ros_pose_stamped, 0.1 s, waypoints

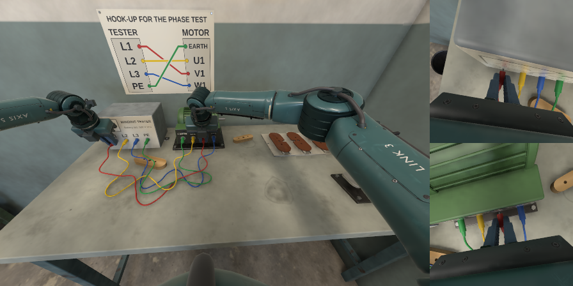R 612 7 59, 40 0 -92, -1 -100 0, 11. L 616 375 59, 41 -1 -91, -1 -100 0, 11. Base. Head -4 35. Camera 116 -6 391, 81 -6 -58, -7 -100 0
right_pose: {position: {x: 0.6118, y: 0.0074, z: 0.0594}, orientation: {x: 0.979, y: -0.005, z: 0.205, w: 0.001}}
right_gripper: {position: 0.0110}
left_pose: {position: {x: 0.6156, y: 0.3755, z: 0.0595}, orientation: {x: 0.978, y: -0.007, z: 0.210, w: 0.001}}
left_gripper: {position: 0.0110}
base: {forward: 0.0000, left: 0.0000, turn_left: 0.000}
head: {pan: -0.069, tilt: 0.619}

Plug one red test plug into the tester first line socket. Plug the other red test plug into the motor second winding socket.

right_pose: {position: {x: 0.6256, y: 0.0065, z: 0.0585}, orientation: {x: 0.978, y: -0.006, z: 0.210, w: 0.001}}
right_gripper: {position: 0.0000}
left_pose: {position: {x: 0.6292, y: 0.3745, z: 0.0597}, orientation: {x: 0.977, y: -0.004, z: 0.213, w: 0.000}}
left_gripper: {position: 0.0005}
base: {forward: 0.0002, left: 0.0000, turn_left: 0.000}
head: {pan: -0.081, tilt: 0.618}
